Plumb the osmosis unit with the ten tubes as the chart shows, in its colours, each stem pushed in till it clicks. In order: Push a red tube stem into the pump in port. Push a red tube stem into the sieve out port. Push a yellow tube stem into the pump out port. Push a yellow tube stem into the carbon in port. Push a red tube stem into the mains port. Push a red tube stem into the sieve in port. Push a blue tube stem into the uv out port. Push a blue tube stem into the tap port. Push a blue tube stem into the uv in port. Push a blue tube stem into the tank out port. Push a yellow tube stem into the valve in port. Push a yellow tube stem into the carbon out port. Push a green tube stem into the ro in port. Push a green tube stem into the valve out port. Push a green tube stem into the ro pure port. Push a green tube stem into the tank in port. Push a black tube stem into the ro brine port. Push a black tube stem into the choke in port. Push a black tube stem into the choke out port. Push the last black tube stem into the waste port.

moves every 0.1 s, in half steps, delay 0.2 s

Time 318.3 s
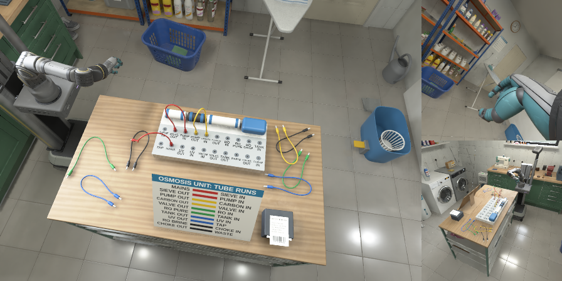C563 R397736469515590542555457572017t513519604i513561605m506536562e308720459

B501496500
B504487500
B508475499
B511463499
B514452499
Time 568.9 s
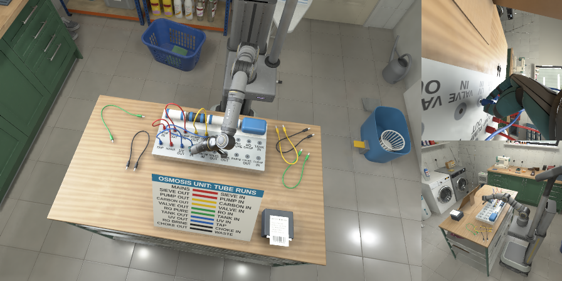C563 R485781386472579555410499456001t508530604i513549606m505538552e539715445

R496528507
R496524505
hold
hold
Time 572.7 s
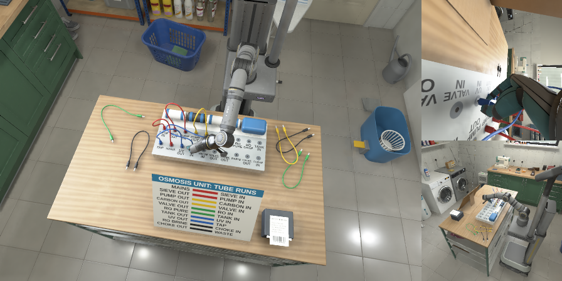C563 R485779386475581553410500457005t513526605i513550606m505537562e539713447

Rt502522491i504477489m500500497
Ri504479490
Rt502520492i503480491m500500497
Rt501513496i502487495
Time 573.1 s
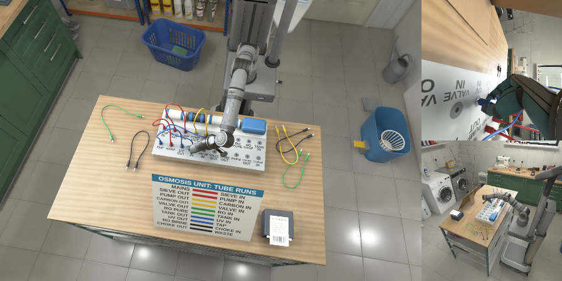C563 R485779386475581553410500457002t513528604i514548605m505537559e539713447

Rt501509497i501490496m500500497
Rt501510497i501488496
Rt500509497i500489496m500500498
Rt501511497i501488496m500500498
R499502502t501512496i501486495m500500498
Rm500500498
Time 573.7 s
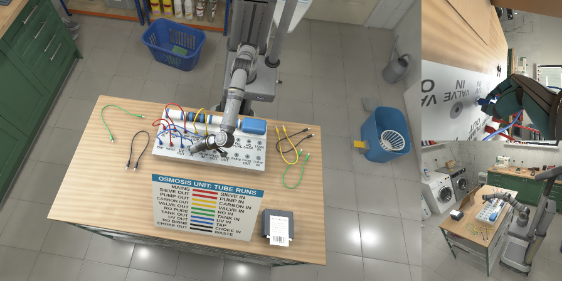C563 R485779386474581553410500457003t513527604i513549606m505537556e539713447

R499504504t501513496m500501498
R498506501t502516494i503484493
R498508499t502519493i504481491
R498510499t502521492i504478490
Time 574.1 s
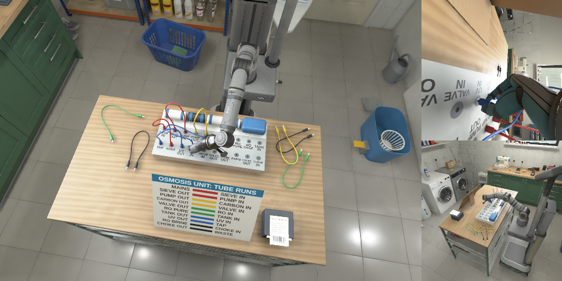C563 R485779387474581553410500456003t513528604i513549606m505538553e539713447

R500510500t504524490i505476489
R502512501t504527488i505474487
R503514503t505528487i506473485
R503516505t505527487
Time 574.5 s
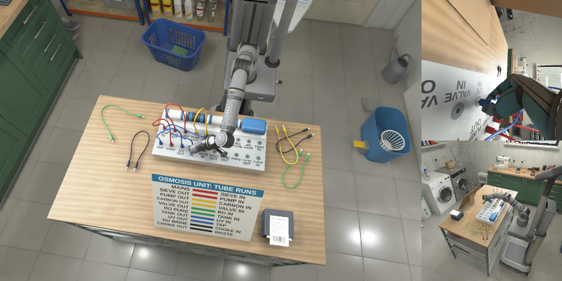C563 R485779386474581553410500457002t512528604i513548606m505538553e539714446

R501516504
R498518506
R497520503
R497520503
R498522501
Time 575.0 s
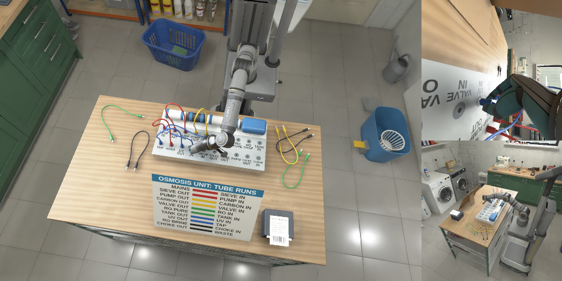C563 R485780386474581553410499456002t512529603i513549606m505538553e539714446

R500524500
hold
R501522502
hold
